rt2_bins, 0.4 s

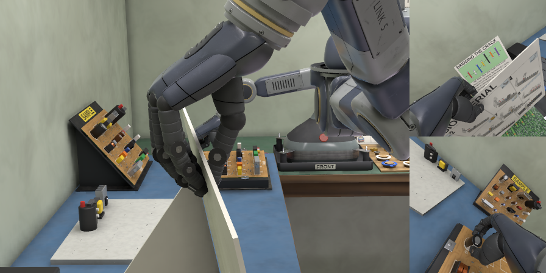R 531 -379 70, 4 1 -100, 97 24 4, 21, tips 16 28 124, 24 64 125, 6 64 125, -11 43 56, -22 42 51. L 171 715 377, -3 -10 -99, -97 -24 6, 0, tips 15 -40 123, 21 -53 125, 2 -50 124, -12 -48 122, -28 -50 109. Base. Camera 7 1209 531, 30 -93 -22, -95 -30 -3

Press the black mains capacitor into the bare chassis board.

0 128 128 127 128 128 128 236 127 112 134 130 136 131 128 134 131 128 128 128 128 128 128 128 128 128 128 128 128 255 128 128 128 128 128 128 128 128 128 128 128 128 128 128 128 128 128 128
